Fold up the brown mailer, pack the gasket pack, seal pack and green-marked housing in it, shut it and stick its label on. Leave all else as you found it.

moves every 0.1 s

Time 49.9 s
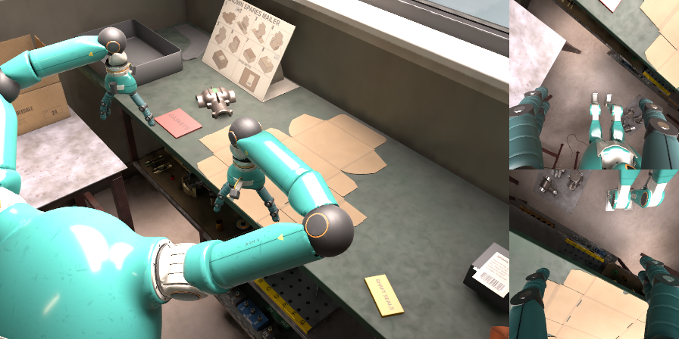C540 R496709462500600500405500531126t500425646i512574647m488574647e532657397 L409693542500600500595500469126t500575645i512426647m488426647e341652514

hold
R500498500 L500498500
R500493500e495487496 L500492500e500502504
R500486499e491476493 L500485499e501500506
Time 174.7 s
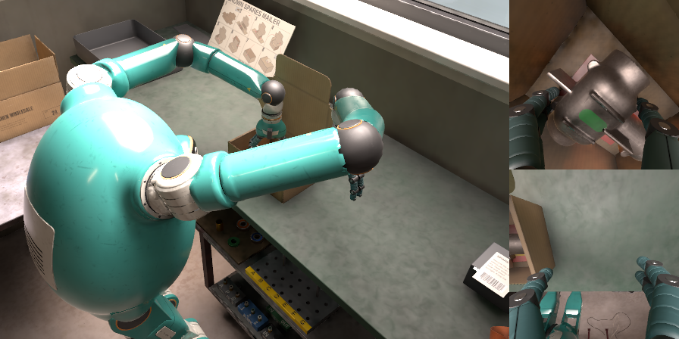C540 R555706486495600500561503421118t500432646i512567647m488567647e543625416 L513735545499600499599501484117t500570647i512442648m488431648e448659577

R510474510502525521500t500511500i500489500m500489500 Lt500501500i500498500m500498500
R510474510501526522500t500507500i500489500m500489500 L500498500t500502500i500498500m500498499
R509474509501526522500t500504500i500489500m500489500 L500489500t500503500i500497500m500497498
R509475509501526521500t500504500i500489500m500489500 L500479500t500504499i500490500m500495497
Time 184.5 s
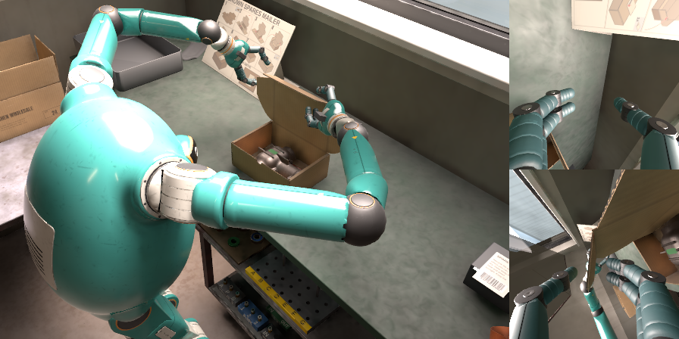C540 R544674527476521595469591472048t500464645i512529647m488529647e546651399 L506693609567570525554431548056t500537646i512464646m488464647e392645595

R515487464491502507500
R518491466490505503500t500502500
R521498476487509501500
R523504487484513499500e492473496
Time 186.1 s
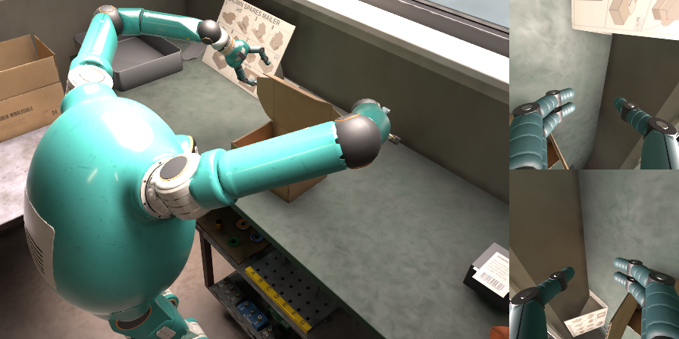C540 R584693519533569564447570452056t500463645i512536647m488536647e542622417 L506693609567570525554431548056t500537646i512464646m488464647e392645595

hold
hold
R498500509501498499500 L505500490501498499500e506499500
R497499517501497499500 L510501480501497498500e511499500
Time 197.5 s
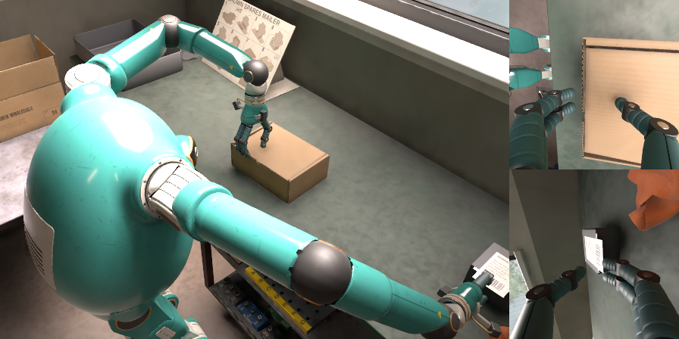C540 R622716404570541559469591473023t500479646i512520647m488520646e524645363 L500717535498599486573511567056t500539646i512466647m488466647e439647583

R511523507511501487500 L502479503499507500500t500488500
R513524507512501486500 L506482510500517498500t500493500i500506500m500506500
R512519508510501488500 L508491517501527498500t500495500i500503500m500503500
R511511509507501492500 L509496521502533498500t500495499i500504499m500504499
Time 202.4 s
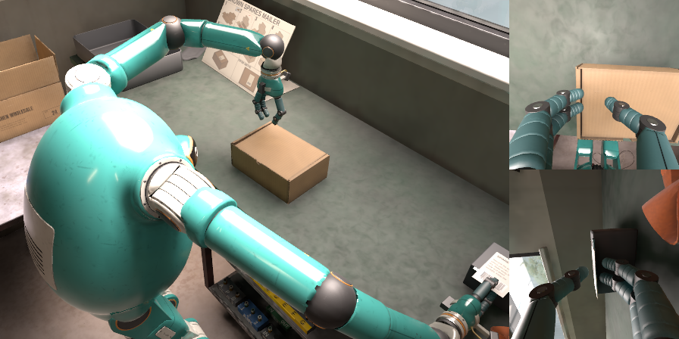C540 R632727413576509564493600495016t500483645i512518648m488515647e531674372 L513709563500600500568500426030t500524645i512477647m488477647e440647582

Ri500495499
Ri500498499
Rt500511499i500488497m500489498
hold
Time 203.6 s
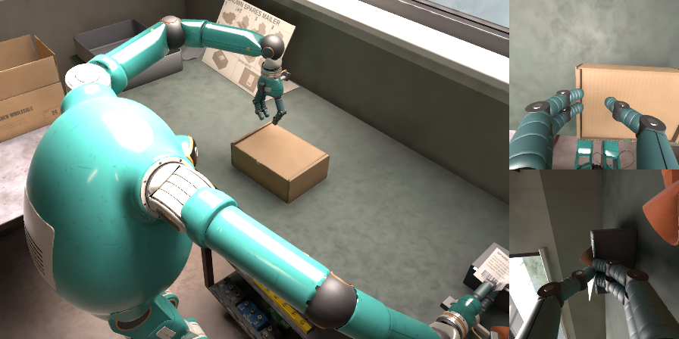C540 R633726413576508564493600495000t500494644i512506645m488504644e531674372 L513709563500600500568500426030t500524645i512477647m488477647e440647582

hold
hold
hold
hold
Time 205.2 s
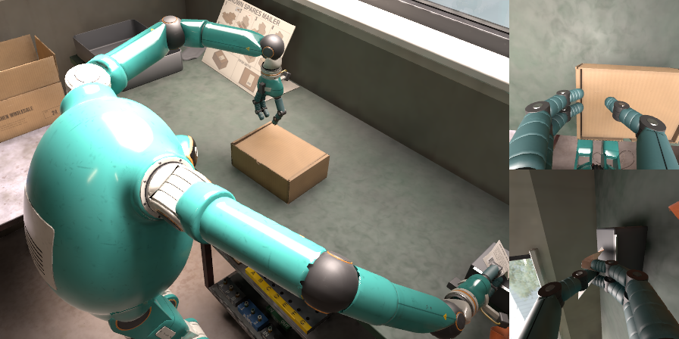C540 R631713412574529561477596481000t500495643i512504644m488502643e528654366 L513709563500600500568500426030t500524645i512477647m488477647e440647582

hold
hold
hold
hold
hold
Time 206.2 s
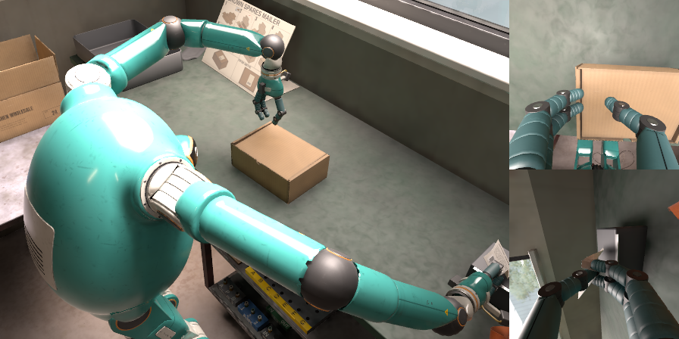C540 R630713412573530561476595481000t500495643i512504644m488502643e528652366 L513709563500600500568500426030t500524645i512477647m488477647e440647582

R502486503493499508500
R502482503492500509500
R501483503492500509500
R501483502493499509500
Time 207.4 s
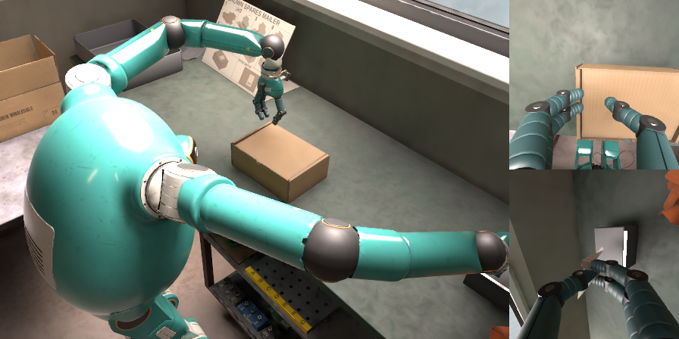C540 R633697413559564549451577459000t500495643i512504644m488502643e528639370 L513709563500600500568500426030t500524645i512477647m488477647e441647582

hold
R487498519499500501500
R475497537498499502500
R470495544498499502500
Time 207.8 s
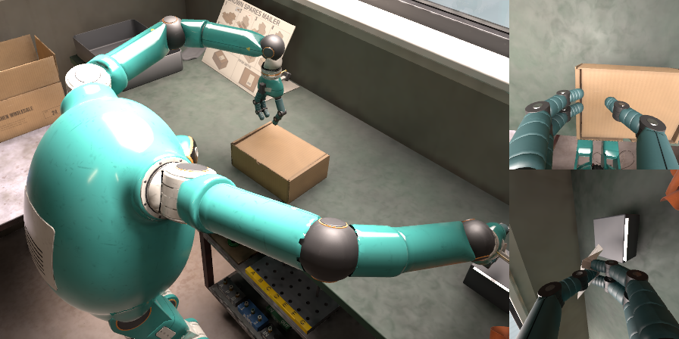C540 R627697421558566548450575458000t500495643i512504644m488502643e526637368 L513709563500600500568500426030t500524645i512477647m488477647e440647582

R470496543497499503500
R470496543497499503500
R471496543497500503500
R471496543498500503500
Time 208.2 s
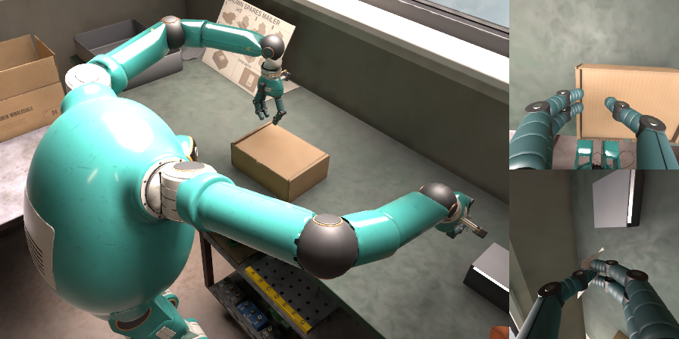C540 R614695440555570546447572454000t500495643i512504644m488502643e526635368 L513709563500600500568500426030t500524645i512477647m488477647e440647582

R471496544498499503500e507497510
R471496544498499503500e510497513
R471495544498499503500e511497515
R470497543497499503500
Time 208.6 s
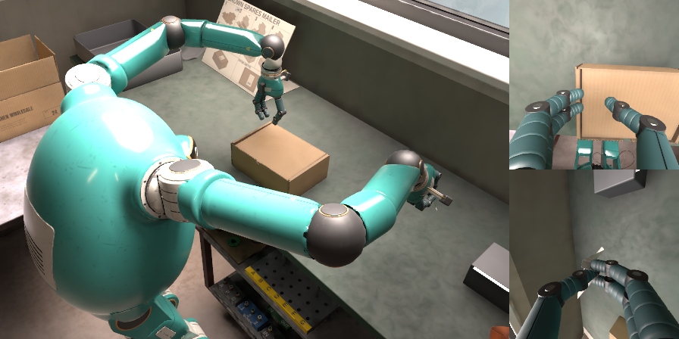C540 R602693459551573545445568452000t500495643i512504644m488502643e530634374 L513709563500600500568500426030t500524645i512477647m488477647e440647582

R470497543497499503500
R470497543498499503500
R471496544498499503500
R471496544497499503500e516496532
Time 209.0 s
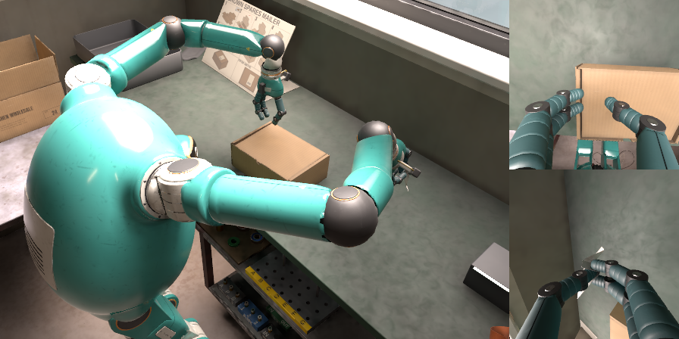C540 R589692478547577543443564448000t500495643i512504644m488502643e536634384 L513709563500600500568500426030t500524645i512477647m488477647e440647582

R470496543e515496536
R470496542498499502500e513496535
R469498540498499502500e512498536
R466498538e509496535
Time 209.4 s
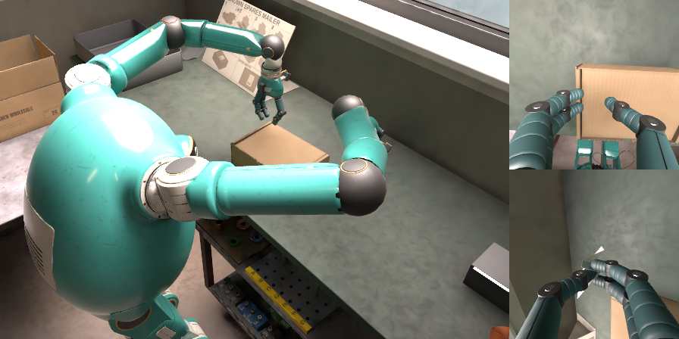C540 R578690495545579541442561446000t500495643i512504644m488502643e542632399 L513709563500600500568500426030t500524645i512477647m488477647e440647582

R464501534
R463501530
R461504527501500499500
R460503526502500498500
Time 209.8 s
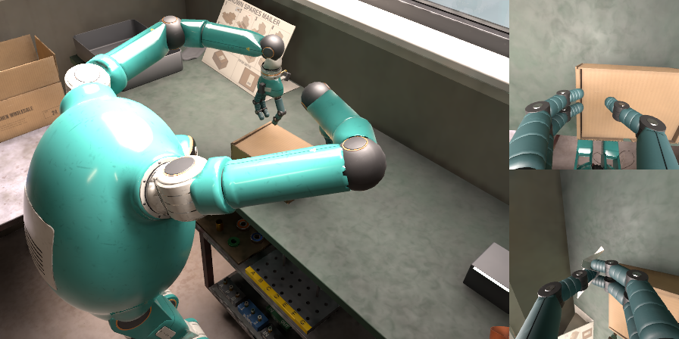C540 R562691509545580541442561446000t500495643i512504644m488502643e545632414 L513709563500600500568500426030t500524645i512477647m488477647e440647582

R459503526502500498500e501498536
R459504525502500498500e499498538
R459504525502500498500e498500540
R459503525502499498500e495501542 Le500496500
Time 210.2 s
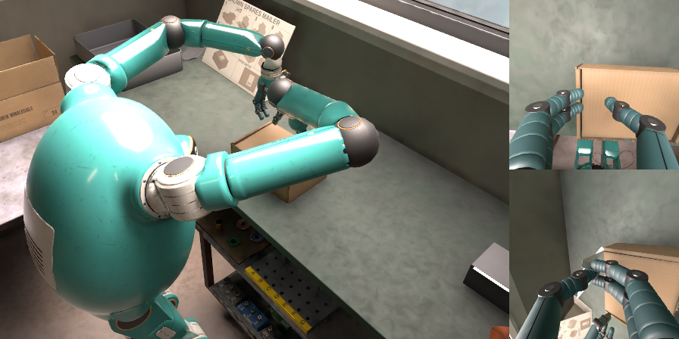C540 R542692522547576544444565448000t500495643i512504644m488502643e545631430 L513708563500600500568500426030t500524645i512477647m488477647e440647582

R459504525502499498500e493502543
R459502525502500498500e489501545
R461504523502500498500e487502543
R476502515
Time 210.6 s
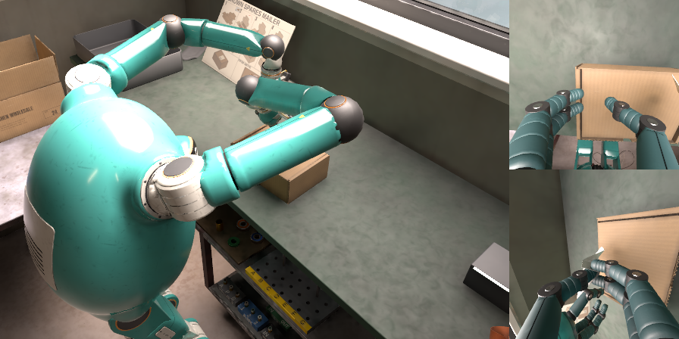C540 R525693533550573546447568450000t500495643i512504644m488502643e541632449 L513709563500600500568500426030t500524645i512477647m488477647e441646582

R492501505
hold
hold
hold
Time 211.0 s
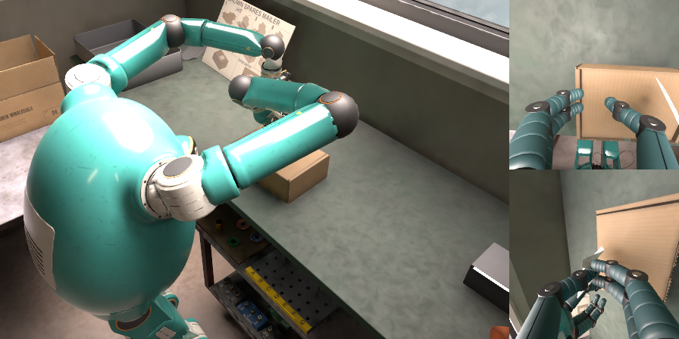C540 R523694534550573547447568450000t500495643i512504644m488502643e540632451 L513709563500600500568500426030t500524645i512477647m488477647e441646582

hold
R500502500495493494500
R501504500489486488500
R500504500487484486500
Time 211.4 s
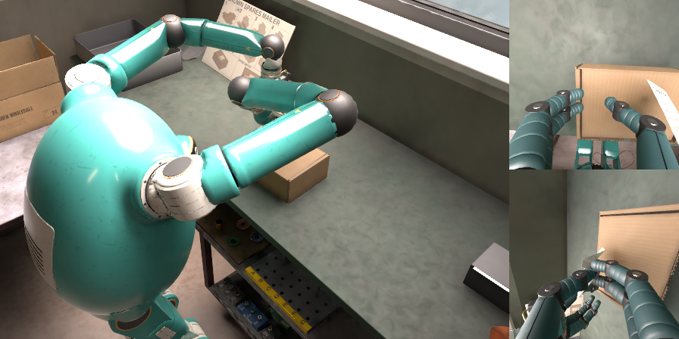C540 R523695534551572546458568440000t500495643i512504644m488502643e539631452 L513709563500600500568500426030t500524645i512477647m488477647e441646582

R500504499487484486500
R500505499487483486500
R500505500487483486500e494490506
R500505500487483486500e493489506
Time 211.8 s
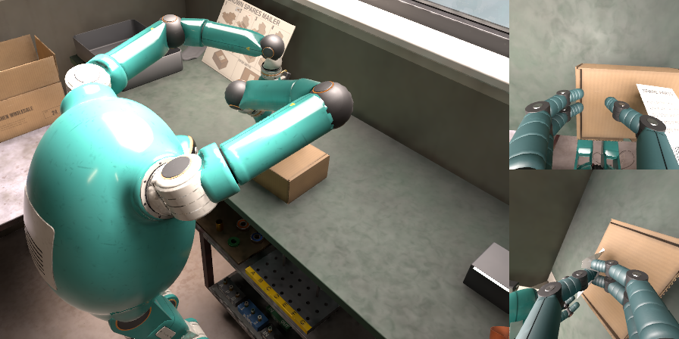C540 R523696534554571546486561422000t500495643i512504644m488502643e537628455 L513709563500600500568500426030t500524645i512477647m488477647e441646582

R500504499488484487500
R500503499492491492500
R500502500497497498500
hold
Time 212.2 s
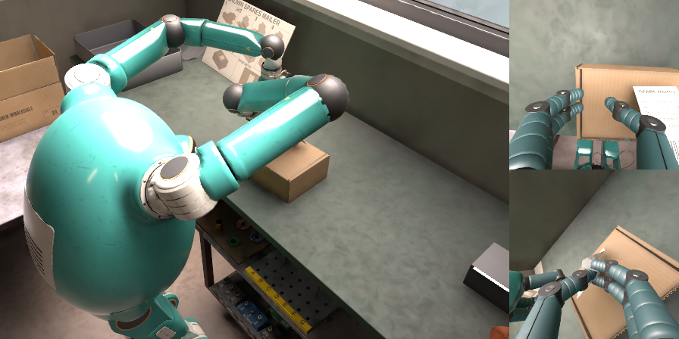C540 R523698534556569546509550414000t500495643i512504644m488502643e535626457 L513709563500600500568500426030t500524645i512477647m488477647e440646582

R501499500
R500501499
R499506498
R498512496
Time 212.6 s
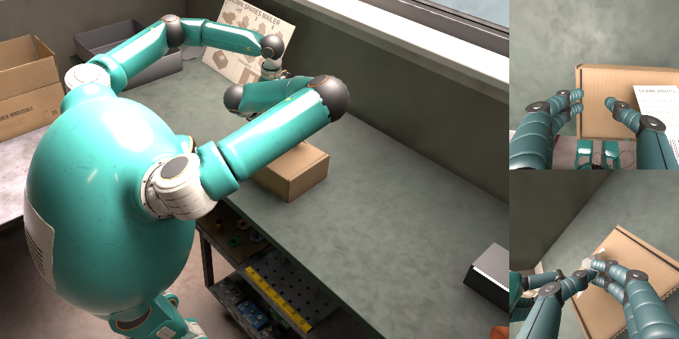C540 R523699533556569546509550414000t500495643i512504644m488502643e535626456 L513709563500600500568500426030t500524645i512477647m488477647e440646582

R496514494
R493514492 L502500498
R492515492 L511502487
R492516492 L520504476
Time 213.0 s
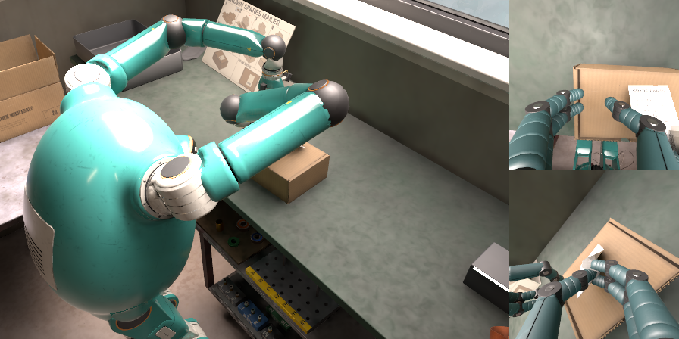C540 R520705530556569546509550414000t500495643i512504644m488502643e536630458 L515709561500600500568500427030t500524645i512477647m488477647e443647581

R493517492 L525505470
R493516494e498508508 L526505470
R494515495 L525505471
R496512497 L522506474
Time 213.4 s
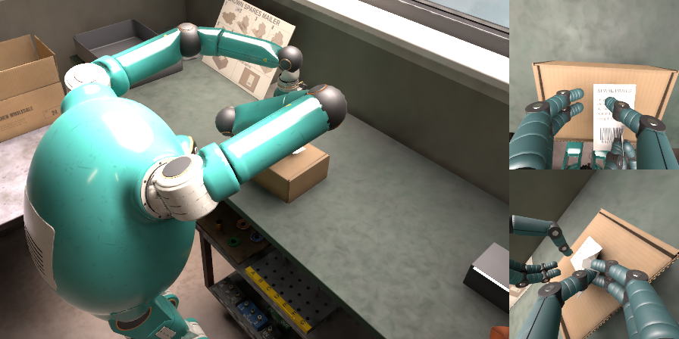C540 R517712528556569546509550414000t500495643i512504644m488502643e536634461 L525711548499600500568500426030t500524645i512477647m488477647e454649571

R498507498 L515509482
L507514490
L501517496
L499516498
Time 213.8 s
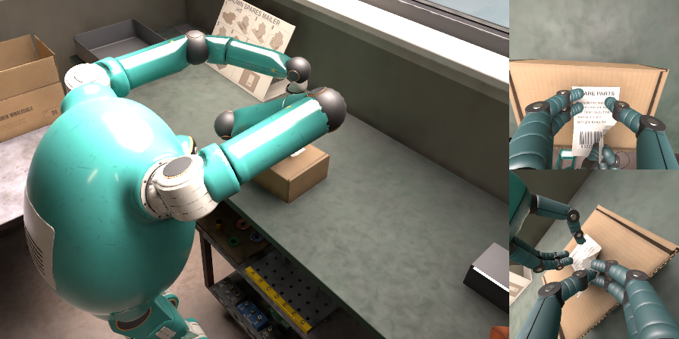C540 R517714527556569546509550414000t500495643i512504644m488502643e536636462 L529717543499600500568500426030t500524645i512477647m488477647e459652566

L499510499
hold
hold
hold
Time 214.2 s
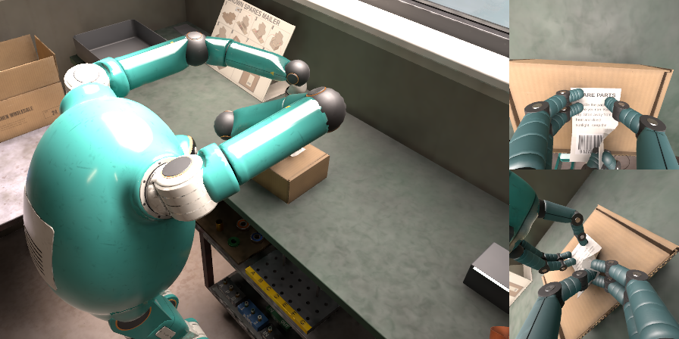C540 R517714527556569546509550414000t500495643i512504644m488502643e536636462 L529718543500600500568500427030t500524645i512477646m488477647e459652566

Rt500499500i500500501m500502501
Rt500499500i500500501m500501500
Ri500501500
Rt500499500i500501499m500502500
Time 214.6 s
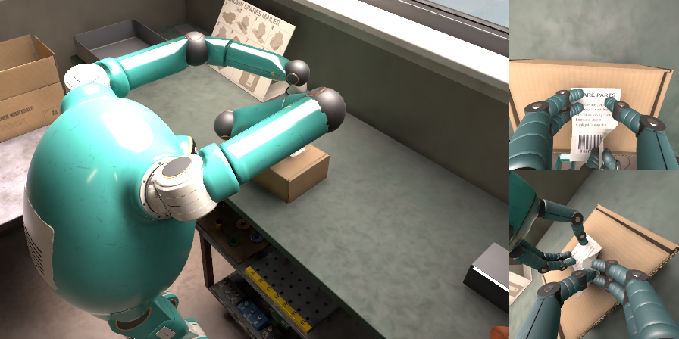C540 R517714527556569546509550414000t500494643i512505645m488503643e536636462 L529718543500600500568500427030t500524645i512477646m488477647e459652566

Rt500497500i500503499m500503500
Rt500496500i500504500m500504500 Lm500501500
Rt500484501i500516502m500517502 Lt500501501
Rt500475502i500529502m500529503
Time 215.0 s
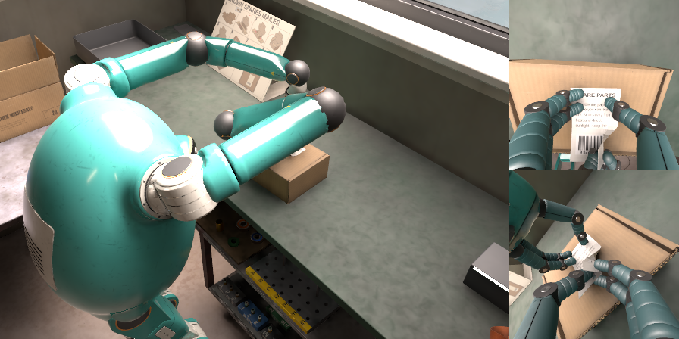C540 R516714527556569546509550414003t500488644i512510644m488507643e536636462 L529718542500600500568500427030t500524645i512477646m488477647e459652566

Rt500475502i500535501m500536503 Li500499501
Ri500532499m500536500
Ri500523498m500528498
Ri500503500m500520497 Lm500499500
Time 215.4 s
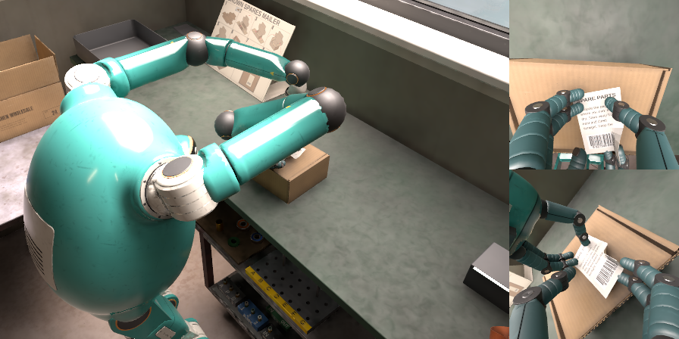C540 R517713528556569546509550414063t500464646i512548645m488541646e536636462 L530718542501600500568499426029t500524646i512478646m488478646e459652566

Ri500491501 Li500498501
R498501497t500499500i500488502m500512499
R497499495i500490501m500510500
R494494491498500502500i500493501m500507501 Li500497501
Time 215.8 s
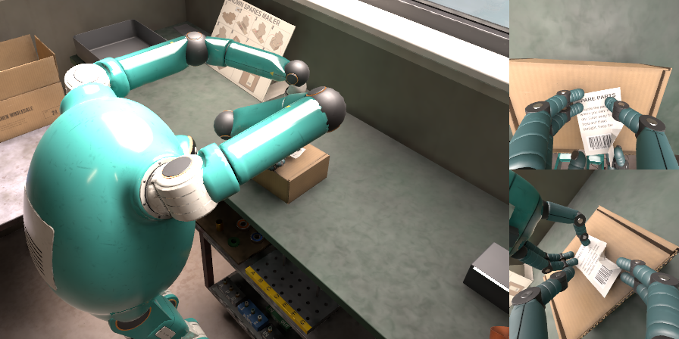C540 R517713527556569546509550414062t500463646i512538647m488547645e536635461 L529718542501600500568499426029t500524646i512478646m488477646e459652566

R493488487496500505500m500502501 Lt500501500
R501480484490500513500m500492501
R512474481486501522500i500502499m500487501
R524475478490506525500m500488501e514479441
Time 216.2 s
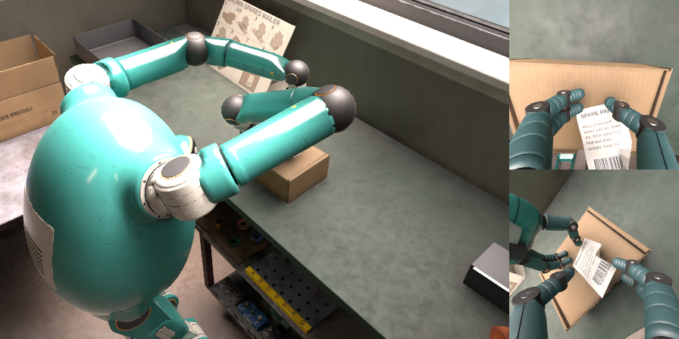C540 R517706520543583536500540408059t500463646i512534647m488544646e539628449 L529718542501600500568499426029t500524645i512479646m488477646e458652566

R533482474495513524500i500502500m500492501e512490441 Li500495502
R540488471498519522500i500502500e510499443
R543490469499522520500i500502500
R544493468500523520500m500499500 L499505501i500495502
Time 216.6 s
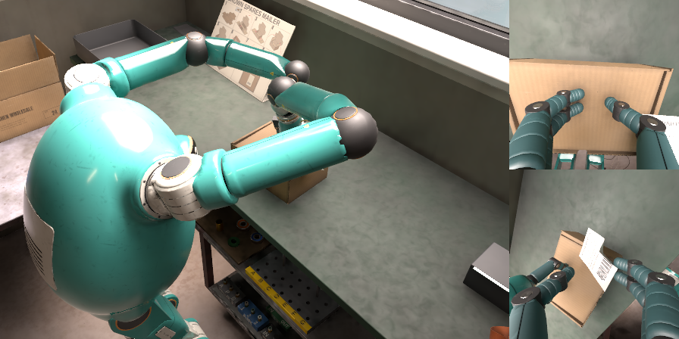C540 R533700507520595525465531411057t500463646i512536647m488537647e544626424 L529718542500600500568500426029t500524645i512478646m488477646e459652566

R544492469501523519500
R544492468500523519500i500501500 Li500494502
R541492470500521518500
R526496482500513512500 Lt500501501i500494503
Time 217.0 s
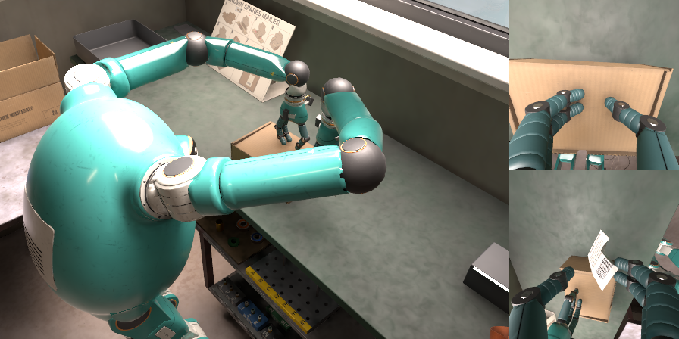C540 R551696493501597522431517430057t500463646i512537647m488537647e543630406 L529718542500600500568500426029t500524645i512478646m488477646e459652566

R509499494
Li500494503
Li500493502
hold
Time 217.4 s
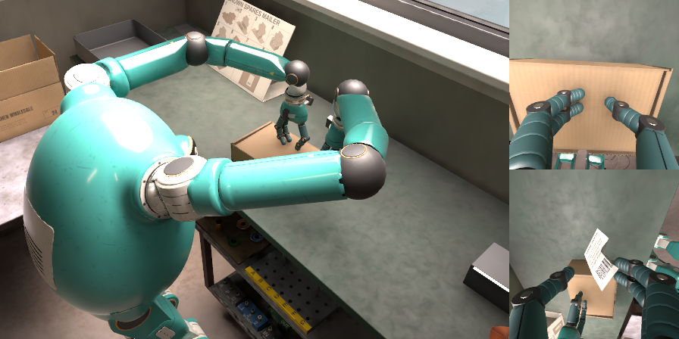C540 R553696491498597522428514432057t500463646i512537647m488537647e543630405 L529718542500600500568500426029t500524646i512479647m488477646e459652566

Li500492502
R501501501
R501502501 Li500492502
Lt500502500
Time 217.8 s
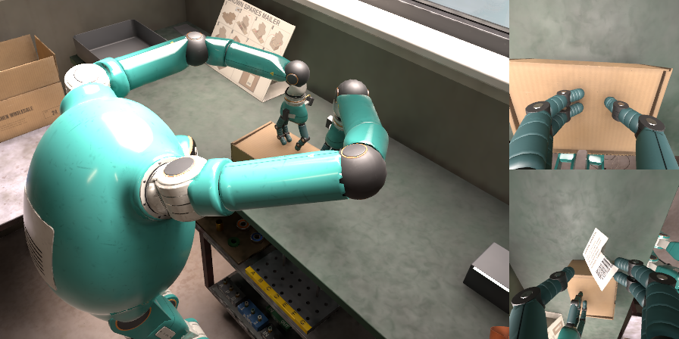C540 R553696492498597522428514432057t500463646i512537647m488537647e543630405 L529718542500600500568500426029t500524646i512478646m488477646e459652566

hold
hold
Li500491502
R499497505499496499500e500496506 L499499502
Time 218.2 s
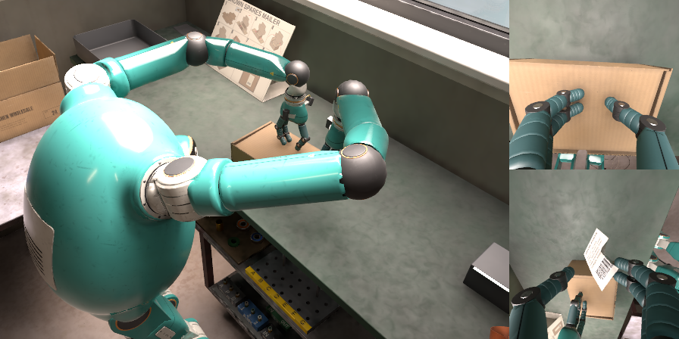C540 R553696492498597522428514432057t500463646i512537647m488537647e543630405 L529718542500600500568500426029t500524645i512478646m488477646e459652566

R495492514498488498500e501494516 L498487502
R492489521498482497500e502494524 L494478507
R491487523498480496500 L487479514t500499500i500503499
R489489522497480496500 L479488522i500506499
